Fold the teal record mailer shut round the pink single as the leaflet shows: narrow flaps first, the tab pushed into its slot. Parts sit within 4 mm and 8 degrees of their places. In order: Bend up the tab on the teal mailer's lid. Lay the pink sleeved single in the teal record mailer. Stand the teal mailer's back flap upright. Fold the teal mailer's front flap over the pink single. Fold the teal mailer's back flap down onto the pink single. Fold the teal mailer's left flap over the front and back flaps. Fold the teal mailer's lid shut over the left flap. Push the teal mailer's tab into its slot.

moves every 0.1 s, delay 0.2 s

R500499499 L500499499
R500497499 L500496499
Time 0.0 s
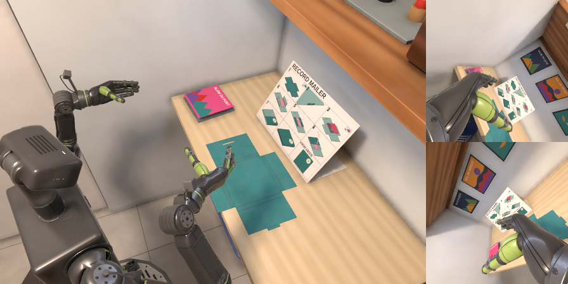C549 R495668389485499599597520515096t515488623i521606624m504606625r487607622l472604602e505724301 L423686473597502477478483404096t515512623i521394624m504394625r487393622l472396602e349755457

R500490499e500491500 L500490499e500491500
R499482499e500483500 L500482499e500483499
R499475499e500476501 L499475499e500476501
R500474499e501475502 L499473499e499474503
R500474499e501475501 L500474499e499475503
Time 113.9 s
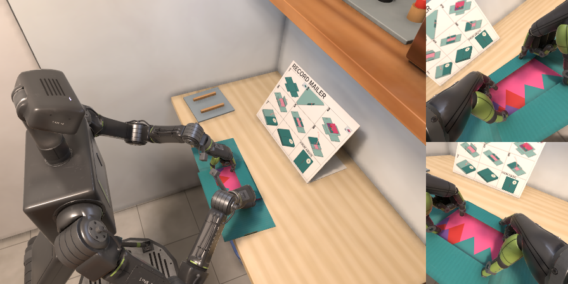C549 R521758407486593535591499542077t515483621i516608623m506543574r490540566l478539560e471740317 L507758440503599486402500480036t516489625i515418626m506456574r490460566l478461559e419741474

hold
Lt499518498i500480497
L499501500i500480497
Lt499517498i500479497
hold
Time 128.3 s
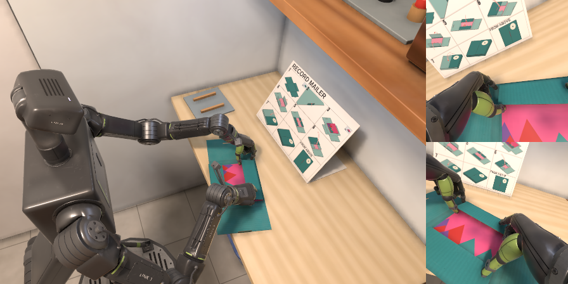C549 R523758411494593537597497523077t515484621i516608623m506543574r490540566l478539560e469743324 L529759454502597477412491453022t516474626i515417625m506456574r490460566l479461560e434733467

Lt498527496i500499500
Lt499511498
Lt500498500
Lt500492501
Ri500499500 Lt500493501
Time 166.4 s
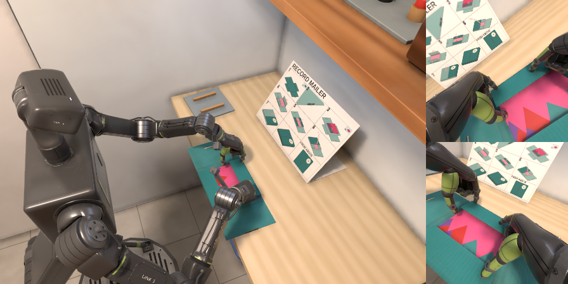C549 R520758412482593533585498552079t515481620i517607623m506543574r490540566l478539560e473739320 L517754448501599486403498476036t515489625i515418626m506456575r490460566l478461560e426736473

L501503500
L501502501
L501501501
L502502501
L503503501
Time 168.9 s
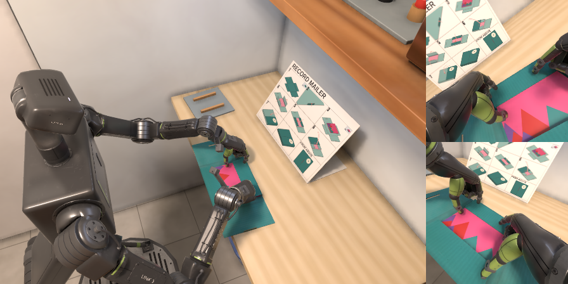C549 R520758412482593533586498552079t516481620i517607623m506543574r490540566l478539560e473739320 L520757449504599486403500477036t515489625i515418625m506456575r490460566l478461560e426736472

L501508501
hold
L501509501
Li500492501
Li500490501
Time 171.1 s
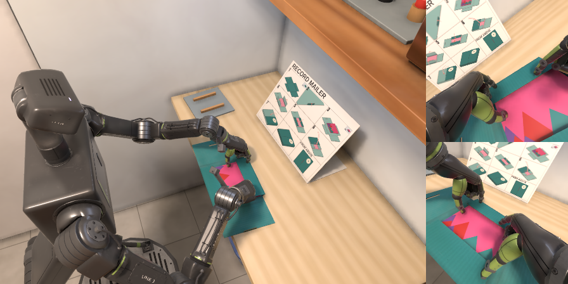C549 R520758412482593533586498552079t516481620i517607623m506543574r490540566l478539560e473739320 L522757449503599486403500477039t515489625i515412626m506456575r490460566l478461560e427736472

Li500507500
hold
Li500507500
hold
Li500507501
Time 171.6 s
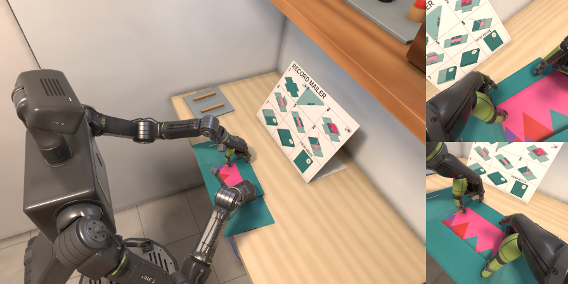C549 R520758412482593533585498552079t516481620i517607623m506543574r490540566l478539560e473739320 L522757449504599486403500477038t515489625i515415625m506456575r490460566l478461560e427736472

hold
hold
L497508500i501506500
L498508500
hold
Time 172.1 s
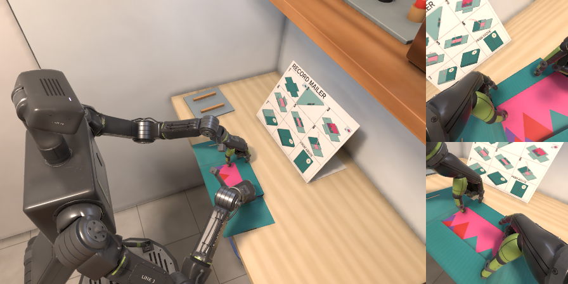C549 R520758412482593533586498552079t516481620i517607623m506543574r490540566l478539560e473739320 L522757449504599486403501477036t515489625i515417626m506456575r490460566l478461560e427736472

hold
hold
hold
L498508500
Li500504500
L498508500i500503500
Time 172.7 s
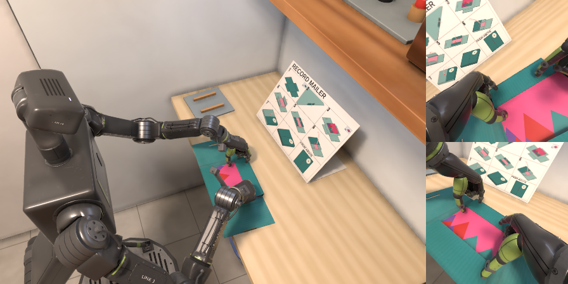C549 R520758412482593533585498552079t515481620i517607623m506543574r490540566l478539560e473739320 L523757450504599486403501477036t515489625i515419626m506456575r490460566l478461560e428736472

Li500502500
hold
Li500501500
Li499500500
hold
L496506499i499499501
L496504500i500499501
L496502500
L496501500
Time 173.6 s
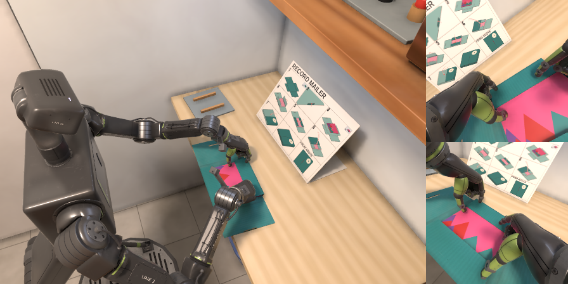C549 R520758412482593533586498552079t516481620i517607623m506543574r490540566l478539560e473739320 L523757449504599486403500477035t515489625i515419625m506456575r490460566l478461560e428736472

L495499499i500499500
L494498499i500499500
L495497499
L495495500
L497492500
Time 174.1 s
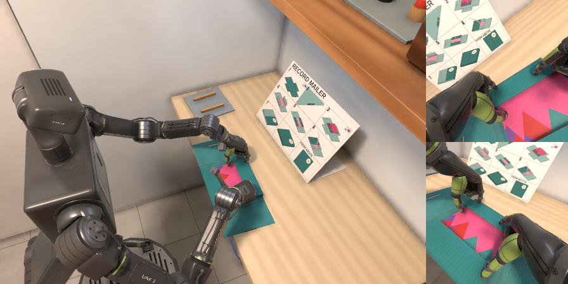C549 R520758412482593533585498552080t515481620i517607623m506543574r490540566l478539560e473739320 L521756449502599486403499477036t515489625i515417626m506456575r490460566l478461560e428736472

L500490501
L505491504499501503500
L509494507498502506500
L510496509497503507500
L510497509497503507500
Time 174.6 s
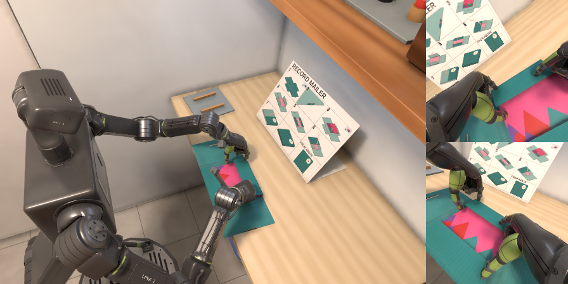C549 R520758412482593533585498552079t515481620i517607623m506543574r490540566l478539560e473739320 L521753450500599485403496477036t515489625i515417626m506456575r490460566l478461560e430734472

L509500508497501508500
L508502507498499508500
L505502504499499505500
hold
hold
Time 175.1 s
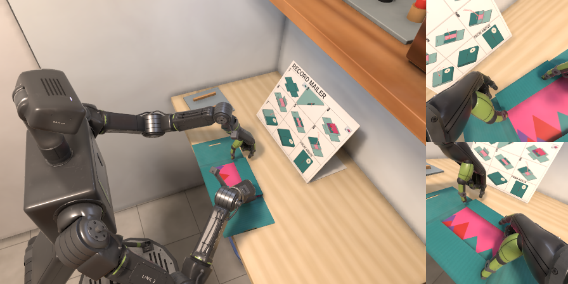C549 R520758412482593533585498552079t515481620i517607623m506543574r490540566l478539560e473739320 L526753454485597480404481480036t515489625i515417626m506456575r490460566l478461560e438726471

L499498499500500500500
L499499500
hold
L499500500
L498503499
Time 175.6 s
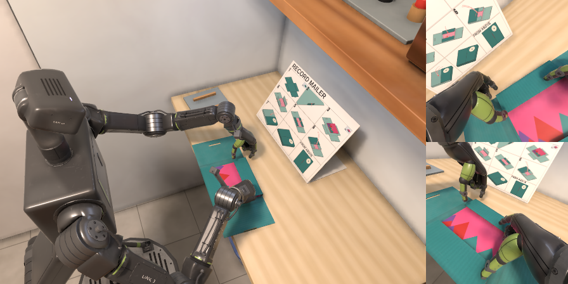C549 R520758412482593533585498552079t515481620i517607623m506543574r490540566l478539560e473739319 L527753455483597480404479480036t515489625i515417626m506456575r490460566l478461560e439725470

L498507499
L497508499
L497508499
L495505499
L494502499
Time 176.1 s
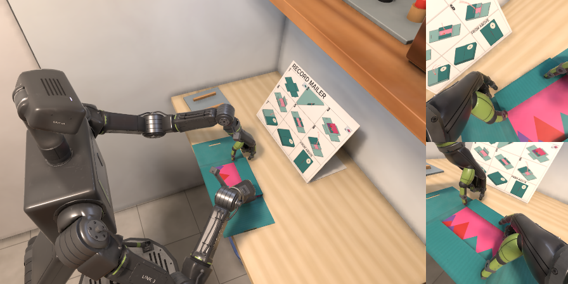C549 R520758412482593533585498552079t515481620i517607623m506543574r490540566l478539560e473739319 L526756455483597480404479480036t515489625i515417626m506456575r490460566l478461560e438726470

R499499499500499500500 L494499499
R498499498500498500500 L494499498
R498499497500497500500 L493499498
R498500497500497500500 L492499498
R498500497500497500500 L493498498
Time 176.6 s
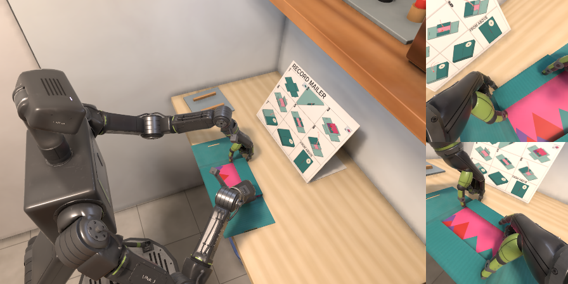C549 R520758411482593532584498554079t515481620i517607623m506543574r490540566l478539560e473738319 L524757454483597480404479480037t515489625i515417626m506456575r490460566l478461560e436728471

R498499497500497500500 L494498498
R498499498 L497496500
L500493502
L500487504
L497483504
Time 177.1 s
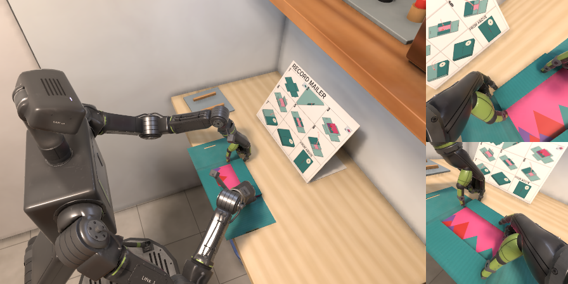C549 R519758410480593531582498557079t515481620i517607623m506543574r490540566l478539560e473738318 L521756454483597480404479480036t515489625i515417626m506456575r490460566l478461560e434729472

L497487503
hold
hold
hold
R499495499 L488490502502501494500
R499491499500501500500 L476482504505502487500
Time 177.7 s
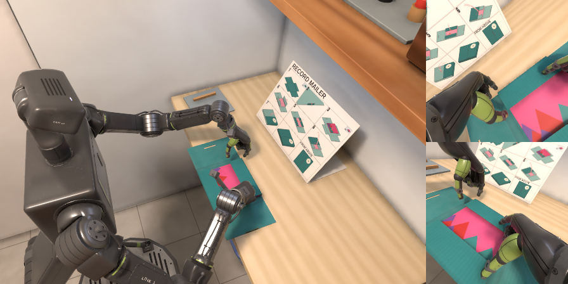C549 R519758410480593531582498557079t515481620i517608623m506543574r490540566l478539560e473738317 L521752455483597480404479480036t515489625i515417626m506456575r490460566l478461560e435727473

R500489499500506500500 L467482505506503484500
R501491500500512500500 L464487505505504484500e455516522
R502496500500514501500 L461492504505505484500
R502502499499512501500 L460496503506506485500
R501506499499507500500 L459498503506506485500
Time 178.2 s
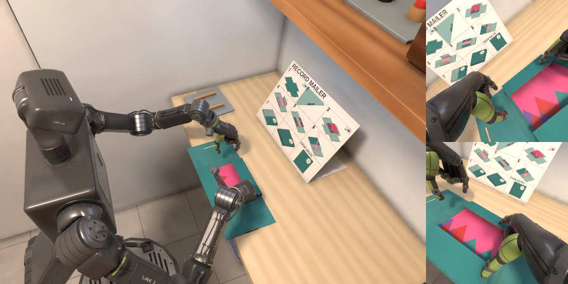C549 R520755410483593533587499550079t515481620i517608623m506543574r490540566l478539560e473738318 L510745457503599488401501483036t515489625i515417626m506456575r490460566l478461560e420734481

R499508499 L458500505506506485500
R499507499 L456504508506505484500
R499506499 L455509510505503484500
R500505500 L457513512504502485500e421478510
R500505500t500499500 L460515514504501486500e428466511
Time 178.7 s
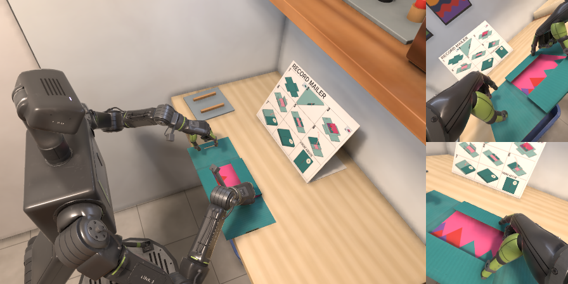C549 R520757410486593534592500540079t515481620i517607623m506543574r490540566l478539560e472740320 L489745461531595496405531496036t515489625i515417626m506456575r490460566l478461560e386738490

R500504500 L471512510503501490500e451471507
L486506503
hold
R500502499
hold
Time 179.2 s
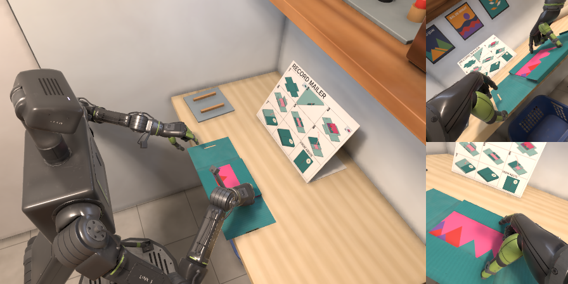C549 R520759410486593534592499540080t515481620i517607623m506543574r490540566l478539560e471740320 L473751466550586500414550500036t515489625i515417626m506456575r490460566l478461560e356727494

hold
L500509502
R499503499 L501518504
L502522503
L504521502
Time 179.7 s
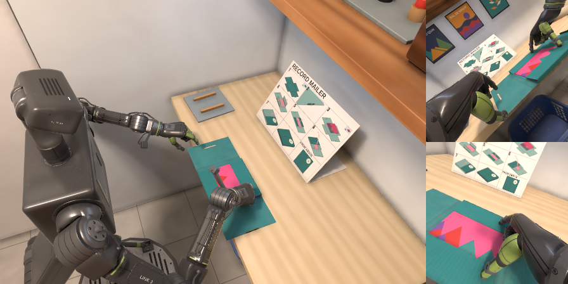C549 R520759410487593535592499539080t515480620i517607623m506543574r490540566l478539560e471740319 L473752467550587500413550500036t515489625i515417626m506456575r490460566l478461560e356728494

R500503499 L508515502
L511508504
L512502504
L511498504
L507494502
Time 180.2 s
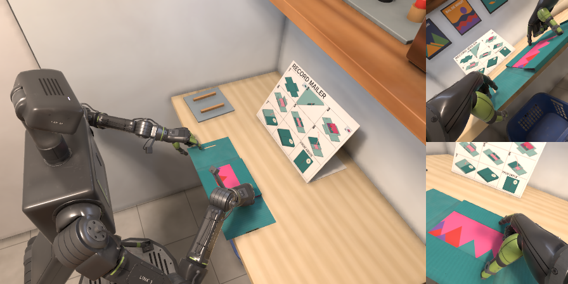C549 R520759410487593535592498539080t515481620i517607623m506543574r490540566l478539560e471741319 L476762469550587500413550500036t515489625i515417626m506456575r490460566l478461560e358732491

L503488500
L501478498
L501470497
L502466494
L504465490t500499499
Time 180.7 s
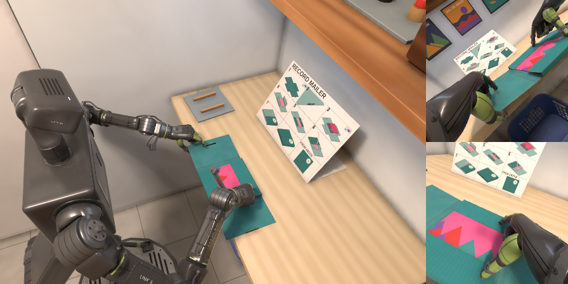C549 R520759410487593535592498539080t515481620i517607623m506543574r490540566l478539560e471741319 L479757470550587500413550500037t515489625i515417626m506456575r490460566l478461560e362731493

L506465485
L507466480
L510469476
L512473473500501500500
L515478472t501499500
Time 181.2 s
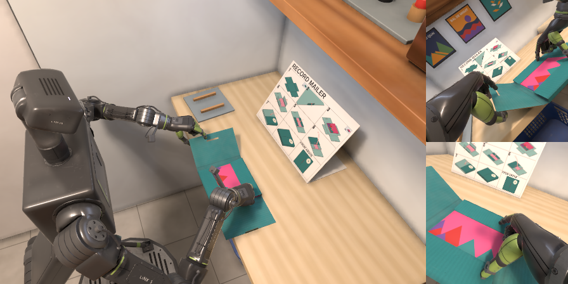C549 R520759410487593535592498539080t516481620i517608623m506543574r490540566l478539560e471741319 L482739464550587500413550500037t515489624i515417626m506456575r490460566l478461560e370729497

L518483470
L522488469
L525493470t501498501
L525498470
R499503499 L524502472499501501500
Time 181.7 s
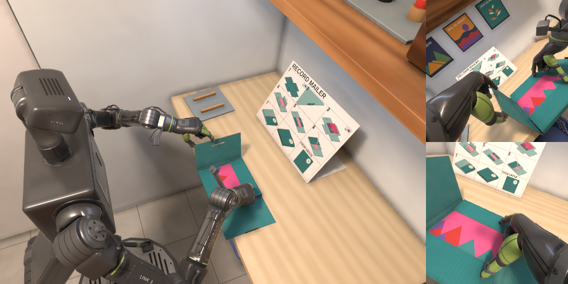C549 R520759410487593535592498539080t516481620i517608623m506543574r490540566l478539560e471741319 L490729449550587500413550500037t515489624i515417626m506456575r490460566l478461560e392737490

L521505476497505504500
L519508481496510508500
L517511485495513510500
L516512487494513511500
L515514488495512512500
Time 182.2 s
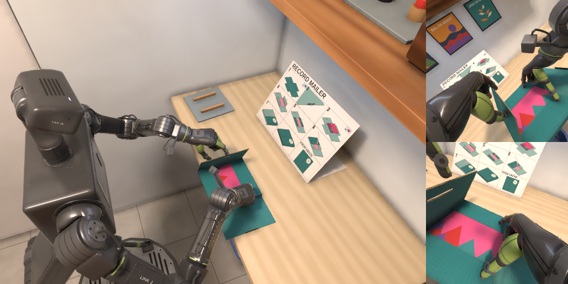C549 R521759410487593535592498539080t516481620i518608623m506543574r490540566l478539560e471741319 L502731435544590494410544506036t515488625i515417626m506456575r490460566l478461560e410740481

L514515489496511513500
L513517490496511513500
L513518491496511513500
L513519492497510514500t501500499
L512519494498509514500
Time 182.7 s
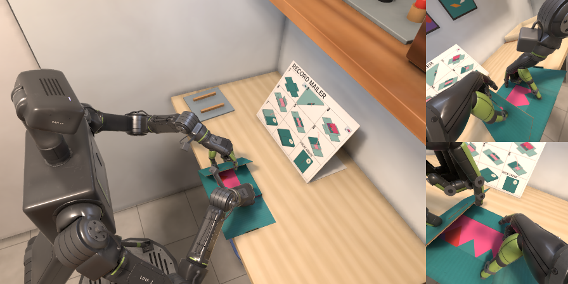C549 R521759410487593535592498539080t516481620i518608623m506543574r490540566l478539560e471741319 L509739428518596479406523523036t515488625i515417626m506456575r490460566l478461560e420734481

L510517495500508513500t500500499
L509515495501507512500
L507513495502506510500
L505511496503505508500t499499500
L503506498
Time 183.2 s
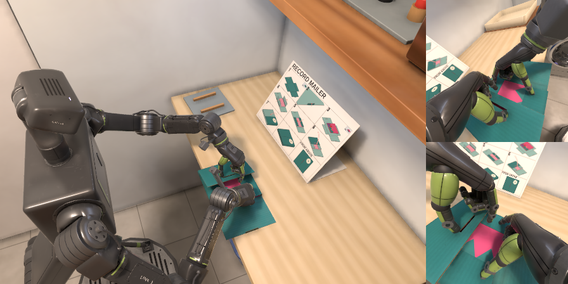C549 R521759410487593535592498539080t516481620i518608623m506543574r490540566l478539560e471741319 L514749425490597477408500538037t516489624i515417626m506456575r490460566l478461560e432729475

L500501499501501501500
L499499500500500500500t499499501
Lt499499501
hold
L498500504
L497500507
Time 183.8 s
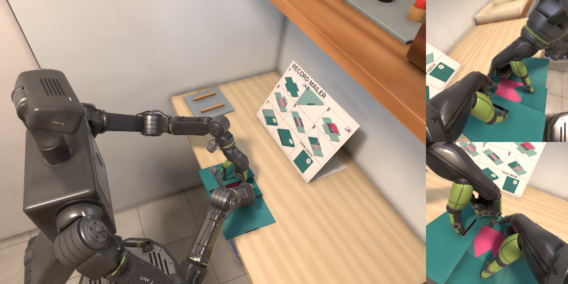C549 R521759410487593535592498539080t516481620i518608623m506543574r490540566l478539560e471741319 L516752424481596480410491543036t515489624i515417626m506456575r490460566l478461560e436726472

L496500509t499500500
L497499507
L497499506
L498499505
L498500504
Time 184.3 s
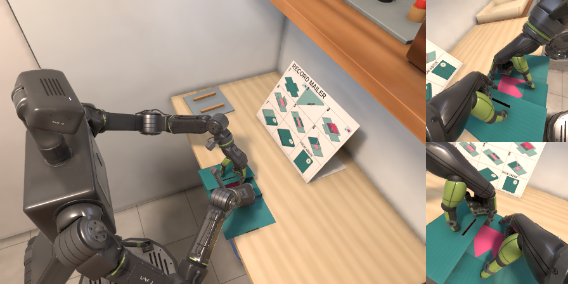C549 R521759410487593535592498539080t516481620i518608623m506543574r490540566l478539560e471741319 L514752427481596480410491542036t515488625i515417626m506456575r490460566l478461560e435727474

Lt500497500i500503500m500500499r500500499
Lt500492499i500509499m500500497r500500497l501500498
Lt501487498i501514498
Lt501487498m500500497r500500497l501500497
Lt501492499i500508499m500500497r500500497l501500497
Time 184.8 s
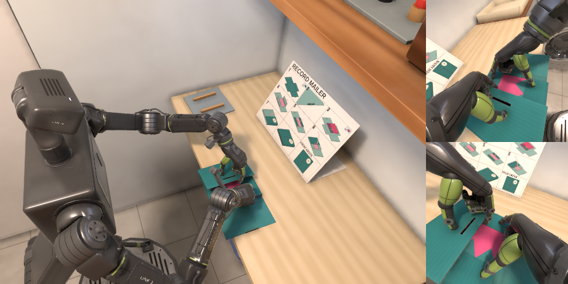C549 R521759410487593535592498540080t516481620i518608623m506543574r490540566l478539560e471741319 L514752429481596480410491543035t515488625i516417626m506456574r490460565l479461560e434727475

Lt500496500i499504500m500500497r500500497
Lt501499500i499502500m500500497r500500497l500500498
Lt501500500i499501500m500500497l500499498
Lt500501500i499500500r500499499l500499499
L500500499499499498500t500502500i499499500m500500501r500499500l500499500
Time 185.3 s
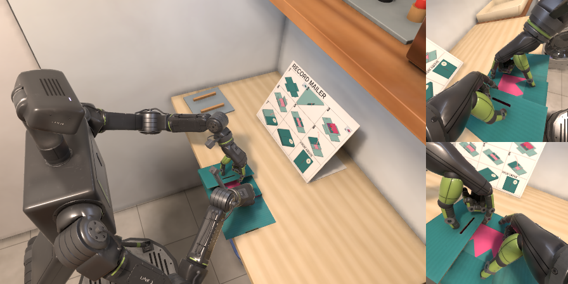C549 R521759410487593535592498540080t516481620i518608623m506543574r490540566l478539560e471741319 L514752429481596480410491543031t515485624i516420625m506456568r490460561l479461555e435726475

L502500496498499496500r500499502l500500502
L503500495497499493500m500500503
L502499496496499491500t501501500i500499500m500500503r500500503l500501502
L501498500496498489500t501498500i500502500
L498498504495496487500t500501500i500499500m500500504r500500502l500500502
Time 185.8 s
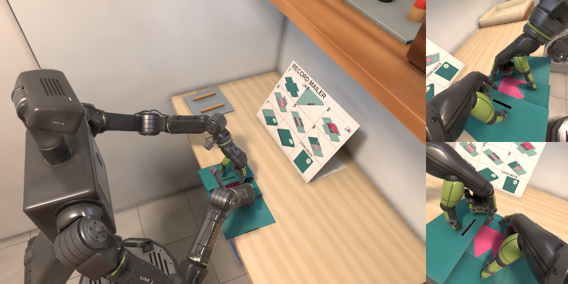C549 R521759410487593535592498539080t516481620i518608623m506543574r490540566l478539560e471741319 L515752427488597477409498542035t514488624i515418625m506456569r490459562l479460556e433728475

L497498509495493486500r500500502l500500502
L497499512496490488500i500499500
L498499513496488489500t500502500m500500501r500500502l500500501
L498499513497488490500t500502501r500501501l501500501
L498499513498488490500
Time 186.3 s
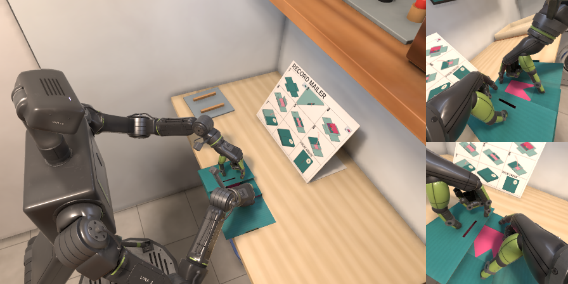C549 R520759410487593535592498539080t516481620i518608622m506543574r490540566l478539560e471741319 L516752431512594470407522530036t515488624i515418625m506456574r490459565l478461559e422735478

L498499514498488489500
R499501499 L497499513498488489500
R499497499 L497499512499487490500
R499493499 L498501510500489492500t499500500
R499490499 L498503506500493495500
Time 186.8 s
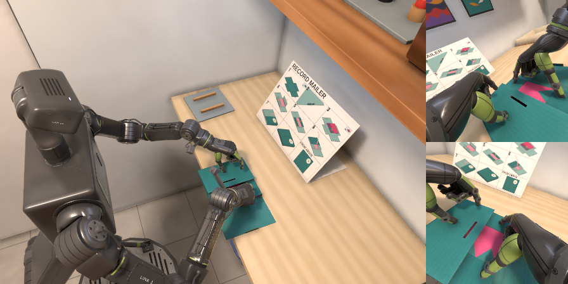C549 R520759410487593535592499540080t516481620i518608622m506543574r490540566l478539560e471741319 L516751438537588471409541508037t516489625i515418625m506457574r490460566l479461559e409743478

R499491500 L498503502500497497500
Lt498501499
Lt498501499
hold
hold
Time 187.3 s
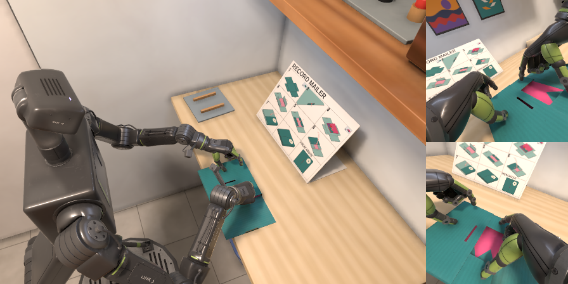C549 R520756410486593534592500540080t515481620i517607623m506543574r490540566l478539560e472740320 L516752440545585474412547500036t515488624i515418625m506457574r490460566l479461559e403748474

hold
Lt498501500
R499498499
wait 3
L499501500
L499503500
hold
hold
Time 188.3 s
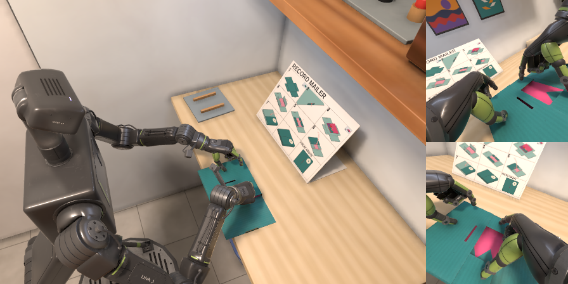C549 R520756410486593534592500540080t515481620i517607623m506543574r490540566l478539560e472740320 L516752440545585474412547500036t515488624i515418625m506457574r490460566l479461559e403748474

Lt498503500
Lt498503501
L500501500
R500503501500501500500 L501499501
R500506502 L502496500500502500500t498504500
R499506501 L502497495500507503500
R499504500 L502498490501511506500
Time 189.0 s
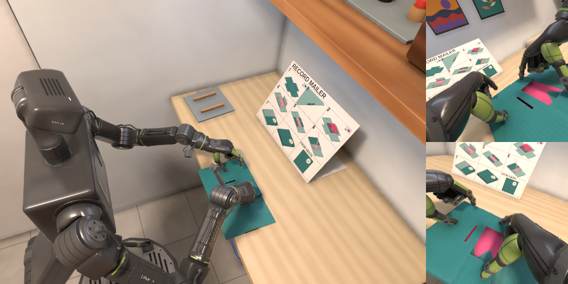C549 R520756410486593534592500539080t515481620i517607623m506543574r490540566l478539560e472740320 L516752440545585474412547500036t515488625i515418625m506457574r490460566l479461559e404747474

R499504499 L501499485501513508500t500501500
R499505499 L501499484501513509500
R499504499 L501500484502513510500t501500500
L501500484502513510500t502499500
L501500483503512510500
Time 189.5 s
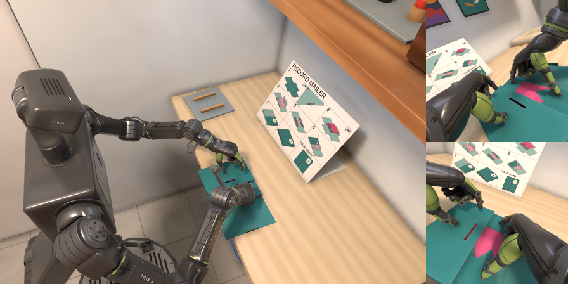C549 R521759410486593535592499539080t515480620i517607623m506543574r490540566l478539560e471741320 L517751435529590468408536517038t513491625i515418625m506457574r490460566l479461559e412740479

L501500483503511511500
L501500485504510512500t501499499
L502500488504508512500t501499499
L502500491506505514500
L501500494507503515500t501499500
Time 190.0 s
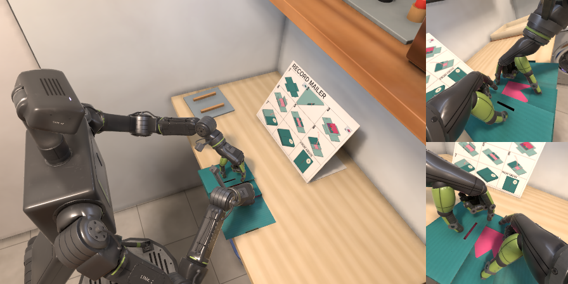C549 R521759410487593535592499539080t515480620i517607623m506543574r490540566l478539560e471741320 L516752426501596471409513540037t515490624i515418625m506457574r490460566l479461559e428731477

L499498498505501512500
L498497502503500507500
L497498506
L496499508
L496500509t500500501
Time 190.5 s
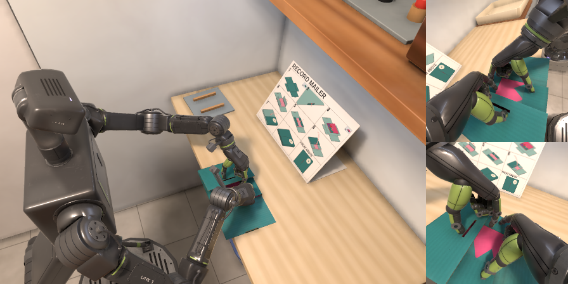C549 R521759410487593535592499539080t516480620i517607623m506543574r490540566l478539560e471741320 L516752425481596480410492543036t516488624i515418625m506457574r490460566l479461559e436725474

L497499508
L497499505
L497500505t499500500
L498500504
L498500504
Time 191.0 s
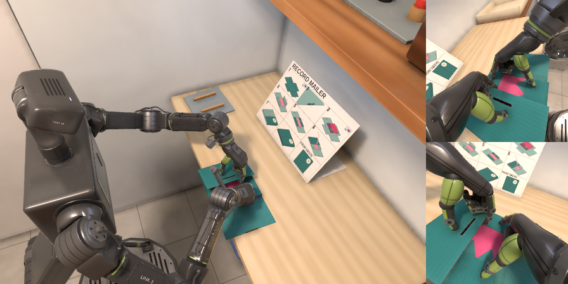C549 R521759410487593535592499539080t516480620i517607623m506543574r490540566l478539560e471741320 L515752429481596480410491543036t516488625i515417625m506457574r490460566l479461559e435725476

Lt498501500
hold
Li499502501
Li499503501
hold
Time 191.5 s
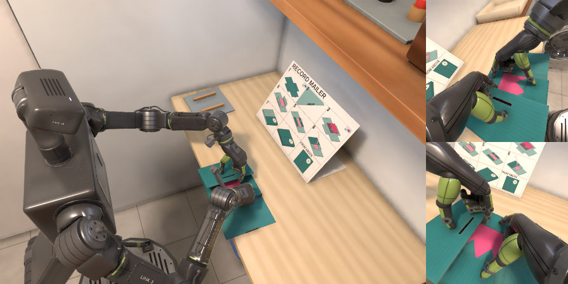C549 R521759410487593535592499539080t516480620i517607623m506543574r490540566l478539560e471741320 L514752430481596480410491544037t515489625i515416625m506457574r490460566l479461559e434725477

Li499504500
hold
Lt500499499i500504499
hold
hold
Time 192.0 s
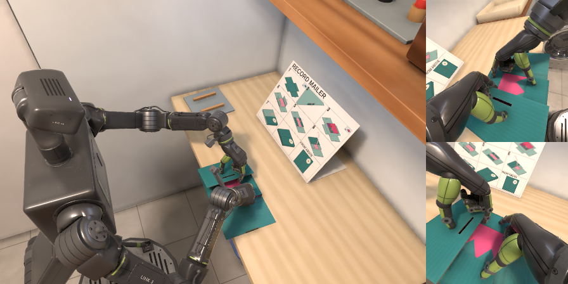C549 R521759410487593535592499539080t516480620i517607623m506543574r490540566l478539560e471741320 L514752430481596480410491544038t514490625i515417626m506457574r490460566l479461559e434725477

L499499501
L499499502
Lt500498500i499502500
hold
L499500501
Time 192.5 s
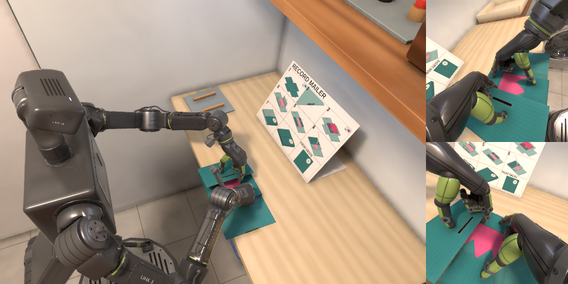C549 R521759410487593535592499539080t516480620i517607623m506543574r490540566l478539560e471741320 L514752430481596480410491543037t515489624i515418625m506457574r490460566l479461559e434725477

Lt500498501
hold
Lt501498501
hold
hold
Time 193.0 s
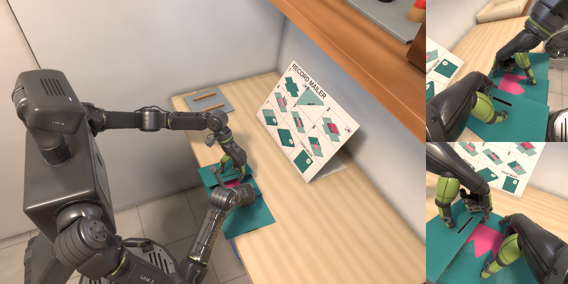C549 R521759410487593535592499539080t516480620i517607623m506543574r490540566l478539560e471741320 L514752431481596480410491544036t515489625i515418625m506457574r490460566l479461559e434725477

hold
hold
L499500501t501498499
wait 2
L501499498499500498500
L502499495498500496500
L503499493498499495500
L504499493498499495500i500501500
L503499494497499493500
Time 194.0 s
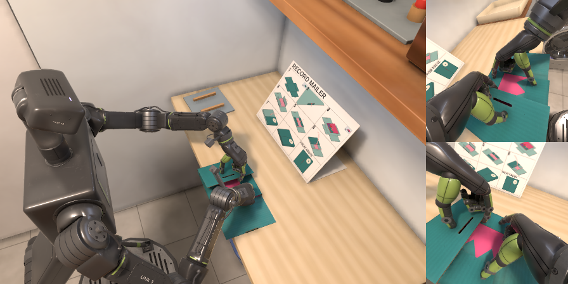C549 R521759410487593535592499539080t516480620i517607623m506543574r490540566l478539560e471741320 L515752430483596479410494544037t515490624i515418625m506457574r490460566l479461559e434726477

L501499498495498491500
L498498504495495488500t500499501i500499500
L497497509495492486500
L496498512495490487500
L497499513496489488500
